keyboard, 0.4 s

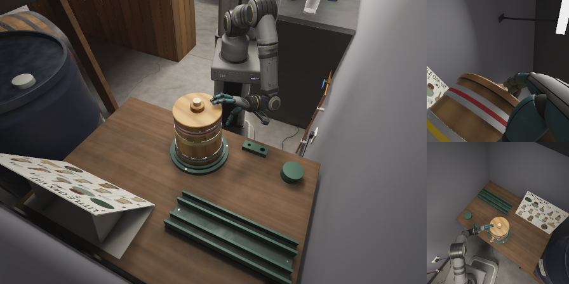R 32 574 587, -83 42 -36, -43 -90 -7, 81, tips 12 -25 95, 18 102 96, 3 103 97. Base. Camera 1557, 1 78 63, 100 -2 0

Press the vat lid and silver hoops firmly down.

> a25 f4 w36 i8 q17 j4
